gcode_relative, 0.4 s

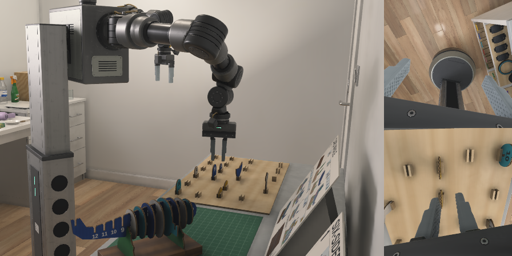R 293 -511 134, -1 0 -100, -74 68 0, 24. L 500 168 333, 0 0 -100, 0 -100 0, 110. Base. Camera -604 -1583 515, 58 79 -20, 81 -59 3

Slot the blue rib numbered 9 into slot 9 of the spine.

T1 G91 G1 X58.3 Y77.2 Z-9.8 A-0.1 B-0.2 C-6.7 S23.9
